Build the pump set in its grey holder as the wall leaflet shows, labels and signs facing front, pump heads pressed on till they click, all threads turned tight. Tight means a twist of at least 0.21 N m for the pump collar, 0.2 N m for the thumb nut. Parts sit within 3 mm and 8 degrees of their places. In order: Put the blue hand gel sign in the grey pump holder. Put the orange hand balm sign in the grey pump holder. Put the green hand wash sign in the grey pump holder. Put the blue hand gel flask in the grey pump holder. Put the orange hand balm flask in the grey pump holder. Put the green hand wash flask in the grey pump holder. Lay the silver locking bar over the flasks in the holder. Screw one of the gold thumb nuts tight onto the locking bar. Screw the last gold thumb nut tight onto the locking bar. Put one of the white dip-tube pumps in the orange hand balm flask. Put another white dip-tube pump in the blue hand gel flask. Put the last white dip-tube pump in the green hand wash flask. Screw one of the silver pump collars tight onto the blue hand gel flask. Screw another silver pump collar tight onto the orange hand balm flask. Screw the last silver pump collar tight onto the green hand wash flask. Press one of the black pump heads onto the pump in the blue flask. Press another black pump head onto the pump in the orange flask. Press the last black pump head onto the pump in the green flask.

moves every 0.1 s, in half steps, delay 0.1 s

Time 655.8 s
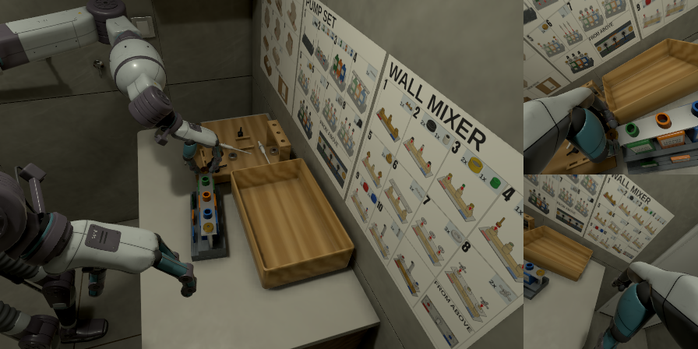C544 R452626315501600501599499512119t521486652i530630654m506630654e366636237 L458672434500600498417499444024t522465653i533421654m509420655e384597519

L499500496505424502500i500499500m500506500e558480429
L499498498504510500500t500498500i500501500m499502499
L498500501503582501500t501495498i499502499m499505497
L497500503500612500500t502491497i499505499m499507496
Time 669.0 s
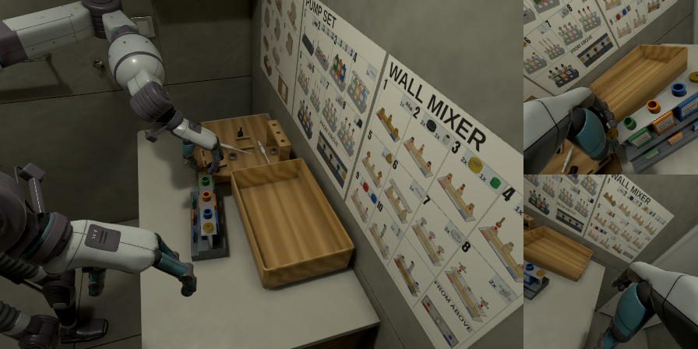C544 R452626315501600501599499512119t521486652i530630654m506630654e366636237 L458672434499600502400499506018t522460653i533421654m509423655e369592533

L503494501495572498500t499491497i500505499m500504498
L502496499496524500500t500496499i500502499m500502499e484514513
L500498500496464501500t501500500i500499500m500499500e503544501
L499498498498426501500t501500500
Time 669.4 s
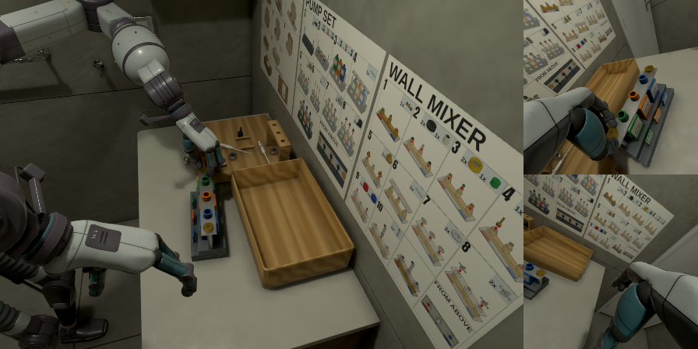C544 R452626315501600501599499512119t521486652i530630654m506630654e366636237 L458672434500600502409499541018t521461653i534421654m509423654e366591535

L501498497502408499500t500501500i499499500
L500500496502398499500t500501500i500499500m500499500
L501502497503392501500t500503500i500497500m500498500e577510430
L501502497504386500500t500501501i500499501m500501500
